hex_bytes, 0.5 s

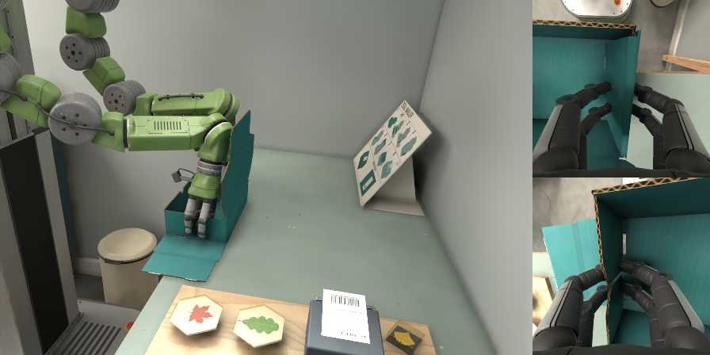R -138 536 843, -15 96 -25, 15 27 95, 0, tips 18 -10 145, 18 3 143, -18 2 142, -18 -10 146. L -100 519 1069, 1 100 1, 15 -1 99, 24, tips 18 19 147, 18 -22 147, -18 -22 147, -18 19 147. Base. Camera 1381, 3 41 91, 100 -7 0

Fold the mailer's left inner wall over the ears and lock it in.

800800800800800800FFF8008008008008008008008008008008008007FA8227F580E826803D808007EC7F58008008008008008008007DA7F6800800800
